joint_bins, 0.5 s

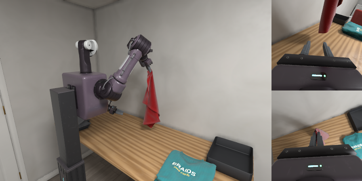R joints 155 25 -122 95 -70 23 -11, 569 -133 654, 61 -2 -79, -18 -98 -11, 3. L joints 76 66 -132 111 28 4 -116, 481 134 221, 60 -72 -34, -76 -64 0, 44. Torso joints 882. Base. Camera -413 -844 779, 73 64 -24, 66 -75 0

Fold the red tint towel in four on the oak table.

122 104 129 103 106 140 156 1 128 128 128 128 128 128 128 101 128 128 128 128
